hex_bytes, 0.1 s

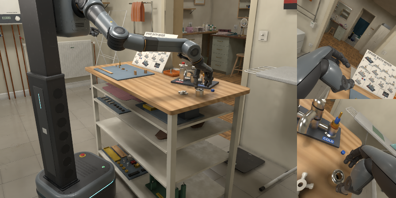R 281 375 1272, -1 100 -1, 84 2 54, 58, tips 17 7 124, 27 82 125, 6 81 125, -13 41 62. L -421 179 2136, 82 38 -42, -46 0 -89, 19, tips 17 -22 124, 26 -71 125, 6 -44 75, -13 -40 67. Base. Camera 1288, 0 34 94, 100 1 0

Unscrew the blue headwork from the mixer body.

8838A275B8008008006AC7FD80F80080080080080080080080180480D800800800800800800CCD800800800800800800800800800800800800800800800
